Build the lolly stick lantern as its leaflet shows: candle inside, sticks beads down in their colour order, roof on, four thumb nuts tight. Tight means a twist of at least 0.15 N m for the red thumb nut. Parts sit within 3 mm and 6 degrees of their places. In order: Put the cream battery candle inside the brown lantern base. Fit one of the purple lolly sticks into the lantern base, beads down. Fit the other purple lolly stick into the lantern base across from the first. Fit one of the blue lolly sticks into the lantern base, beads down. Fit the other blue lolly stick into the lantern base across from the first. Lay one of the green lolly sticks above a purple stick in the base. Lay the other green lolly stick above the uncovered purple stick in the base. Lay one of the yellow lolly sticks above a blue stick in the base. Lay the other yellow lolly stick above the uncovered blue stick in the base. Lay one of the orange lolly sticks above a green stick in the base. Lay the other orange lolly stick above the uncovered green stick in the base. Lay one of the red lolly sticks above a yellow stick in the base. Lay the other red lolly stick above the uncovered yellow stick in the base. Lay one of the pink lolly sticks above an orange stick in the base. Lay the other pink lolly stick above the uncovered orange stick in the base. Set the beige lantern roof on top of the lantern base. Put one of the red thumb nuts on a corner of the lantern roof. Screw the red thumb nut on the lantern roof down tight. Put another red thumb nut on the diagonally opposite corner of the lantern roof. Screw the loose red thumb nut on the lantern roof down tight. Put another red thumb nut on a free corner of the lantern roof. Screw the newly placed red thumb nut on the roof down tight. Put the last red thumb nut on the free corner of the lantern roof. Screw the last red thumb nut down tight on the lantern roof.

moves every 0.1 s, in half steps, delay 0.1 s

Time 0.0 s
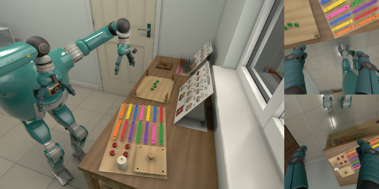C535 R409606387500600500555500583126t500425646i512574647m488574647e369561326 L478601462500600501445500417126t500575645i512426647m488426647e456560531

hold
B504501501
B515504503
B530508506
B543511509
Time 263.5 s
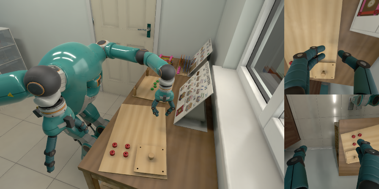C535 R445606325500600500531500595126t500425646i512574647m488574647e373568329 L530637400501600500599499489033t500525646i512475647m488475647e504587470

B500462500
B500463500
B501464500
B501465500
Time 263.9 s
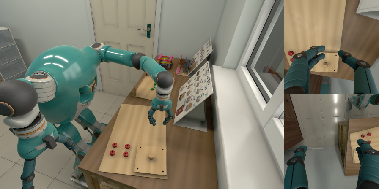C535 R440606309500600500531500595126t500425646i512574647m488574647e368568313 L525637384501600500599499489033t500525646i512475647m488475647e499587454

B501465500
B501467499
B500470499
B500473500
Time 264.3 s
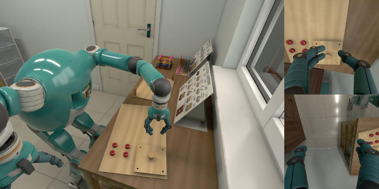C535 R436606294500600500531500595126t500425646i512574647m488574647e364568299 L520637369501600500599499489033t500525646i512475647m488475647e495587439

B501475501
B501478500
B500482500
B500486500
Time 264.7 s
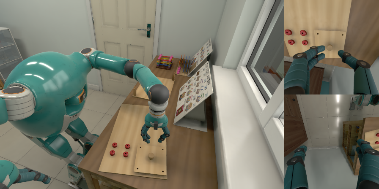C535 R433606285500600500531500595126t500425646i512574647m488574647e361568288 L517637359501600500599499489033t500525646i512475647m488475647e492587428

B500490500
B500494500
hold
hold
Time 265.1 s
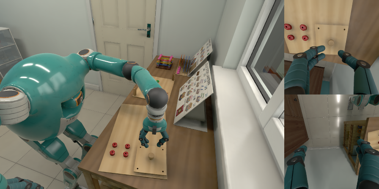C535 R431606279500600500531500595126t500425646i512574647m488574647e359568283 L516637354501600500599499489033t500525646i512475647m488475647e490587424

L500504502
L500522502
L502540502
L502548502
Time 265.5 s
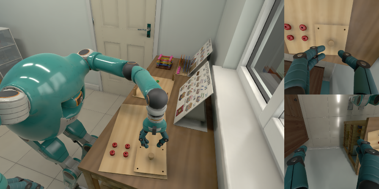C535 R431606279500600500531500595126t500425646i512574647m488574647e359568284 L516639354501600500599499489033t500525646i512475647m488475647e490588424

L502546502500498500500
L500528502
L500510500
hold
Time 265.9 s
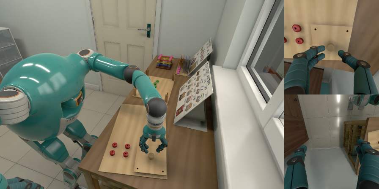C535 R431606279500600500531500595126t500425646i512574647m488574647e359568283 L516647354500600500599500489033t500525646i512475647m488475647e491593425

L500500500
hold
hold
L500512500
L498524500
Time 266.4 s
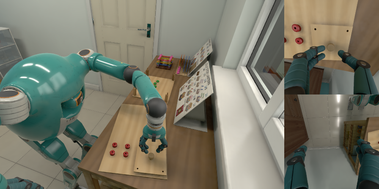C535 R431606279500600500531500595126t500425646i512574647m488574647e359568283 L516648354500600500599500489033t500525646i512475647m488475647e491593425

L498536498
L500540498t500495500i500505500m500505500
L500532500t500494500i500506500
L500520500m500506500
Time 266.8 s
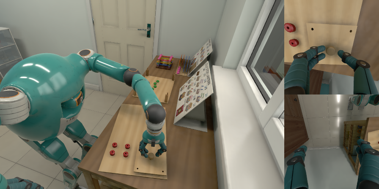C535 R431606279500600500531500595126t500425646i512574647m488574647e359568283 L516655354500600500599500489029t500523646i512477647m488477647e491597425

Lt500494500i500506500m500506500
Lt500494500i500506500m500506500
Lt500499500i500506500m500501500
Lt500496498i500503498m500503498
Lt500491496i500506497m500507497
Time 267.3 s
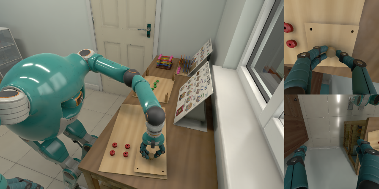C535 R431606279500600500531500595126t500425646i512574647m488574647e359568283 L516657354500600500599500489019t500518647i512483648m488482648e491598425

Lt500489495i500506497m500508497
Lt500490496
L500500500
L500496500i500506498
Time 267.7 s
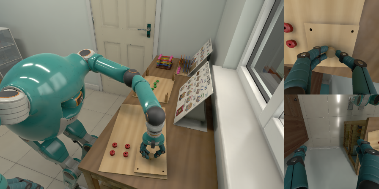C535 R431606279500600500531500595126t500425646i512574647m488574647e359568283 L516657354500600500599500489017t500517645i512483646m488482647e491598425

L500480500
L499460504
L503448527500502500500
L508448554t500490497i500507498m500508498
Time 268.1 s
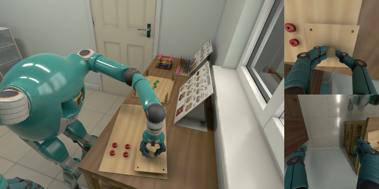C535 R431606279500600500531500595126t500425646i512574647m488574647e359568283 L516653354501600500599499489017t500517645i512483646m488482647e491596425

L511458582500502500500t500489496i500508497m500509497
L512472598500504500500t500488495i500509497m500511496
L512478606t500487495
L512478606500504502500
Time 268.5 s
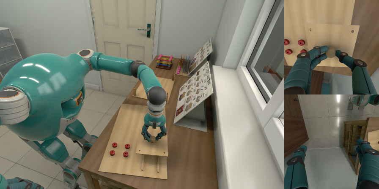C535 R431606279500600500531500595126t500425646i512574647m488574647e359568283 L518644371501600500599499487017t500517645i512484646m488482647e499592443

L512478606
L514478607502502502500
L512480606502504500500
L513478604502504500500
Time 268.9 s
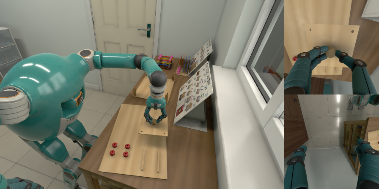C535 R431606279500600500531500595126t500425646i512574647m488574647e359568283 L521639394501600499599499485017t500517645i512484646m488482646e503591467

L512478606502504502500
L514478607
L512480606500502500500
L513480604500504500500
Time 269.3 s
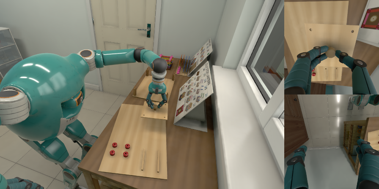C535 R431606279500600500531500595126t500425646i512574647m488574647e359568283 L523634418500600500598500482017t500517645i512484646m488482646e500589488

L513482604502504500500
L514486607502504500500
L514490609
L514492609500504500500
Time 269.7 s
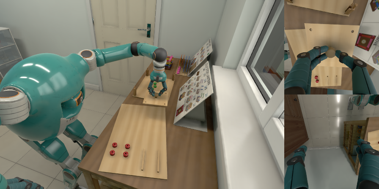C535 R431606279500600500531500595126t500425646i512574647m488574647e359568283 L526630441501600500598499480017t500517645i512484646m488482646e492585507

L512496606
L512498606502502500500
L514498609502504500500
L514498609
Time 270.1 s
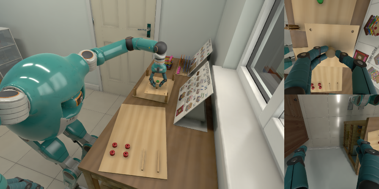C535 R431606279500600500531500595126t500425646i512574647m488574647e359568283 L529629465501600500597499477017t500517645i512484646m488482646e481582522

L514498609500502500500
L512498606500504500500
L512498608
L514498607500504500500
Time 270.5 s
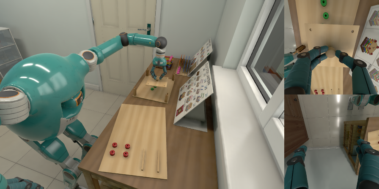C535 R431606279500600500531500595126t500425646i512574647m488574647e359568283 L532629489500600500597500475017t500517645i512484646m488482646e470577531

L514498607
L514500607502502498500
L512500606502504498500
L512498608
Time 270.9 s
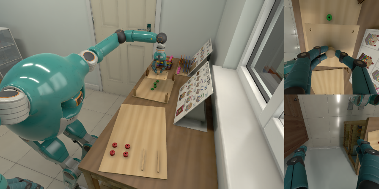C535 R431606279500600500531500595126t500425646i512574647m488574647e359568283 L535629513500600500596500473017t500517645i512484646m488482646e463574534

L512498608500504500500
L513500602
L509500579502502500500
L506498554502502498500
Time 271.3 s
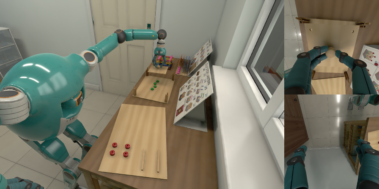C535 R431606279500600500531500595126t500425646i512574647m488574647e359568283 L537628534500600499595500470017t500517645i512484646m488482646e463575535

L503498527
hold
hold
L500500500
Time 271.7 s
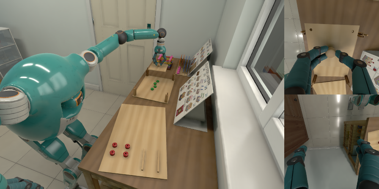C535 R431606279500600500531500595126t500425646i512574647m488574647e359568283 L539628544501600500595499469017t500517645i512484646m488482646e464576534

hold
B500502500
B500505500
B500510500
B500514500
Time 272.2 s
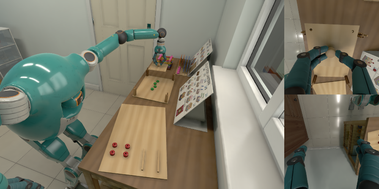C535 R431606280500600500531500595126t500425646i512574647m488574647e359568284 L539628544501600500595499469017t500517645i512484646m488482646e465576535

B500518500
B499521500
B499525500
L500500500 B500528499
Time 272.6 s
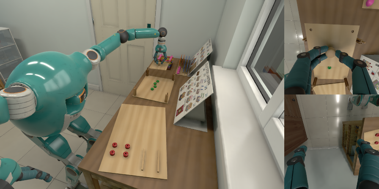C535 R433606286500600500531500595126t500425646i512574647m488574647e362568291 L541628551501600500595499469017t500517645i512484646m488482646e467576542

B500530499
B499532500
B499534500
B500536500
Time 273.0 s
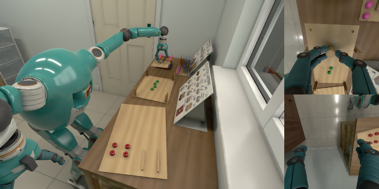C535 R437606300500600500531500595126t500425646i512574647m488574647e365568304 L545628564501600500595499469017t500517645i512484646m488482646e471576555

B500537500
B499538499
B499538499
B499537500
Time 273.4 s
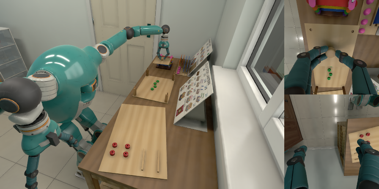C535 R442606313500600500531500595126t500425646i512574647m488574647e370568320 L550628578501600500595499469017t500517645i512484646m488482646e476576570

B500536500
B500536500
B500534499
B499532499
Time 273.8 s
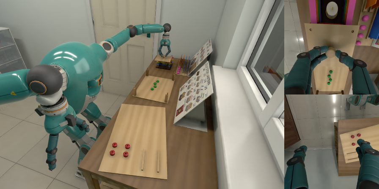C535 R447606331500600500531500595126t500425646i512574647m488574647e375568335 L556628595501600500595499469017t500517645i512484646m488482646e481576586

B499529500
B499526500
B500523500
B500520500
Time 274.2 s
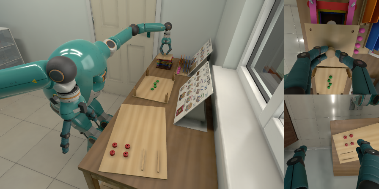C535 R450606342500600500531500595126t500425646i512574647m488574647e379568348 L559628606501600500595499469017t500517645i512484646m488482646e485576598

B500516500
B500513500
B500509500
hold
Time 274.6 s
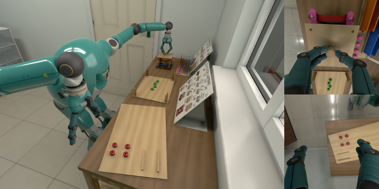C535 R453606351500600500531500595126t500425646i512574647m488574647e381568355 L562628615501600500595499469017t500517645i512484646m488482646e488576605

hold
hold
hold
hold
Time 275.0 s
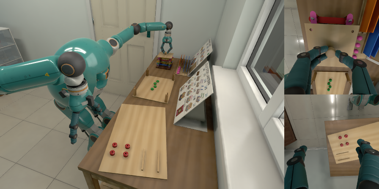C535 R453606351500600500531500595126t500425646i512574647m488574647e381568356 L562628615501600500595499469017t500517645i512484646m488482646e488576606

L498506508
L496508511
L496506509
hold
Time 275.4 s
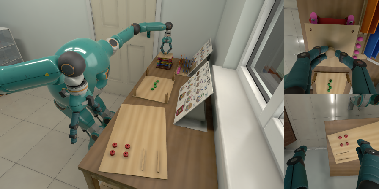C535 R453606351500600500531500595126t500425646i512574647m488574647e381568356 L562629616501600500595499469017t500517645i512484646m488482646e487576606

hold
hold
hold
L504500509
L508502520
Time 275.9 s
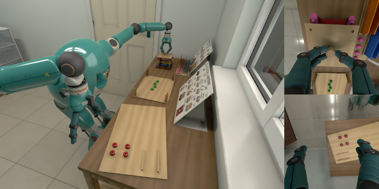C535 R453606351500600500531500595126t500425646i512574647m488574647e381568356 L562630617501600500595499469017t500517645i512484646m488482646e487576606

L510504524
L508504522500502500500
L506504513
L501504506
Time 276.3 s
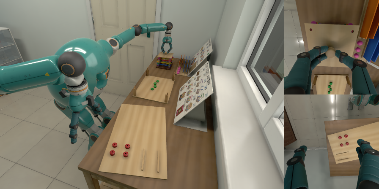C535 R453606351500600500531500595126t500425646i512574647m488574647e381568356 L564630622500600500595499468017t500517645i512484646m488482646e491578605

L500508502
L500512500
L500516498
L500518500t500491497i500507498m500509497
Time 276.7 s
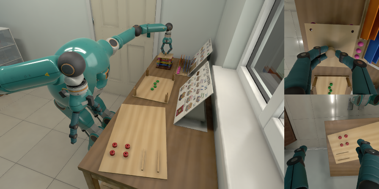C535 R453606351500600500531500595126t500425646i512574647m488574647e381568356 L564633623500600500595500468017t500517645i512484646m488482646e491579605

L500514502t500497499i500502499m500503499
L500508500t500501500i500499500m500499500
L500504498t500502500i500498500m500498500
L500502500t500503500i500497500m500496500
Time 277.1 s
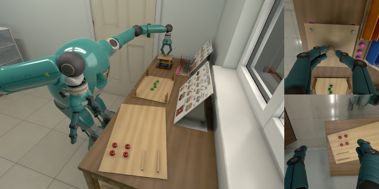C535 R453606351500600500531500595126t500425646i512574647m488574647e381568356 L564635623500600500595500468019t500518646i512483646m488482647e491580605

Lt500504500i500495500m500496500
Lt500506500i500494500m500495500
Lm500497500
hold
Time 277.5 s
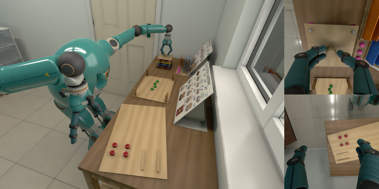C535 R453606351500600500531500595126t500425646i512574647m488574647e381568356 L564636623501600500595499468027t500523646i512479647m488477647e491580605

L500496500
L500480498
L498460491500498500500t500499500m500501500
L490450469500496500500i500501500
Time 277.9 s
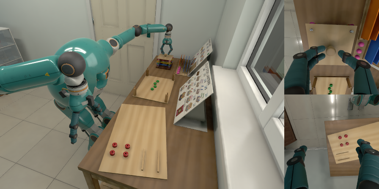C535 R453606351500600500531500595126t500425646i512574647m488574647e381568356 L564632622501600500595499468033t500526646i512476647m488476647e491579605

L482452444500494500500
L475472418500492500500t500499500
L470492403500490502500
L469504396500488502500
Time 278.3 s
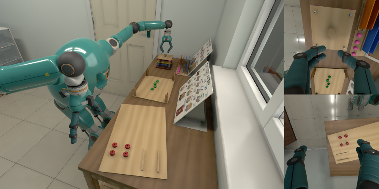C535 R453606351500600500531500595126t500425646i512574647m488574647e381568356 L559625608501600500596499473031t500524646i512477647m488477647e485574607

L469504394498488500500
L469504394498488500500
L469504396498488502500
L469506396498488502500
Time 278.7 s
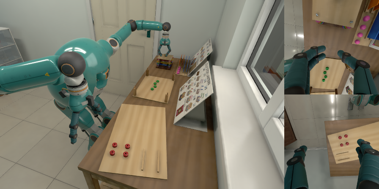C535 R453606351500600500531500595126t500425646i512574647m488574647e381568356 L553625588501600501598499481030t500524646i512477647m488477647e481570608

L469506396498488502500
L469504396498488502500
L471504397500488500500
L471504397500488500500
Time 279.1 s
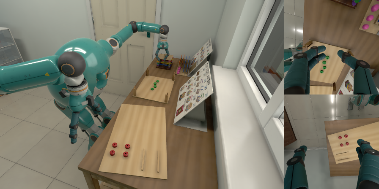C535 R453606351500600500531500595126t500425646i512574647m488574647e381568356 L546626565501600500599499490030t500524646i512477647m488477647e484572607

L469504396498488502500e548524475
L469504396498488502500
L469504396500490502500
L469506396500488502500
